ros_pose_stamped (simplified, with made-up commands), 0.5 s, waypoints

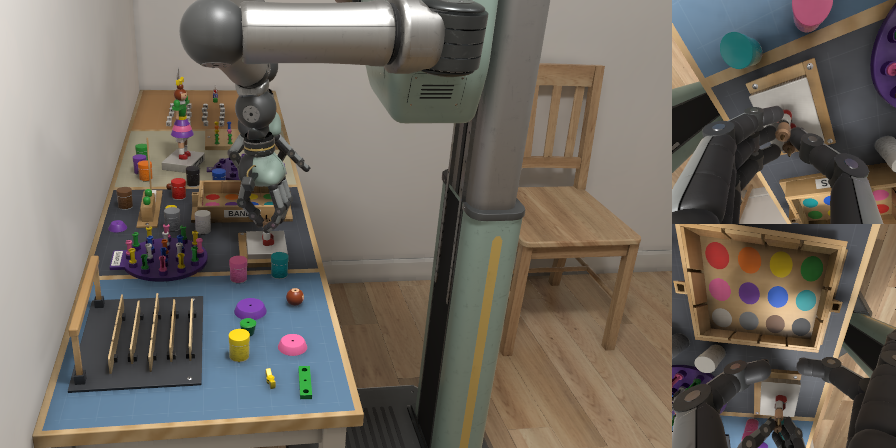R 335 -171 112, 0 0 -100, -98 -18 0, 23, tips 0 -21 129, 23 101 131, 0 19 130, -23 101 131. L 331 1 77, -9 1 -100, 91 -42 -8, 11, tips 0 14 144, 23 -10 145, 0 -14 147, -23 -9 145. Base. Camera 421 1310 723, -16 -88 -44, -99 15 5
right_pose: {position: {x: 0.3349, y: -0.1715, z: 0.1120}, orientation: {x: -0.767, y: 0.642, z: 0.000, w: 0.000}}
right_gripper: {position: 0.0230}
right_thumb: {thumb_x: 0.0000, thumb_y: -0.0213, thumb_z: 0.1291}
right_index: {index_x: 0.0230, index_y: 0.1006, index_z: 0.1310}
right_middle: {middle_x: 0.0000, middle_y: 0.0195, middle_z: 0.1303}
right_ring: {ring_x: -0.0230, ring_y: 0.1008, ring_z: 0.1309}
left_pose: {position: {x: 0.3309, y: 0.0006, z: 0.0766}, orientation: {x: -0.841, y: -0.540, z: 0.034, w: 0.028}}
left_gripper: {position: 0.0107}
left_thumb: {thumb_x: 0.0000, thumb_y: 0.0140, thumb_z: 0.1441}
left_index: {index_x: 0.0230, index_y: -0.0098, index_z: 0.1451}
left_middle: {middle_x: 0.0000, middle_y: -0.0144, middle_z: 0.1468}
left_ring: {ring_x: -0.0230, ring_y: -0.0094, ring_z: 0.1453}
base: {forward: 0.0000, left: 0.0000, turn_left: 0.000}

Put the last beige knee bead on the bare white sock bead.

right_pose: {position: {x: 0.3347, y: -0.1716, z: 0.1120}, orientation: {x: -0.767, y: 0.642, z: 0.000, w: 0.000}}
right_thumb: {thumb_x: 0.0000, thumb_y: -0.0213, thumb_z: 0.1285}
right_index: {index_x: 0.0230, index_y: 0.1036, index_z: 0.1280}
right_middle: {middle_x: 0.0000, middle_y: 0.0188, middle_z: 0.1300}
right_ring: {ring_x: -0.0230, ring_y: 0.1031, ring_z: 0.1286}
left_pose: {position: {x: 0.3309, y: 0.0008, z: 0.0730}, orientation: {x: -0.840, y: -0.540, z: 0.034, w: 0.028}}
left_gripper: {position: 0.0000}
left_thumb: {thumb_x: 0.0000, thumb_y: 0.0109, thumb_z: 0.1432}
left_index: {index_x: 0.0230, index_y: -0.0097, index_z: 0.1452}
left_middle: {middle_x: 0.0000, middle_y: -0.0074, middle_z: 0.1438}
left_ring: {ring_x: -0.0230, ring_y: -0.0096, ring_z: 0.1450}
base: {forward: 0.0001, left: 0.0001, turn_left: 0.000}
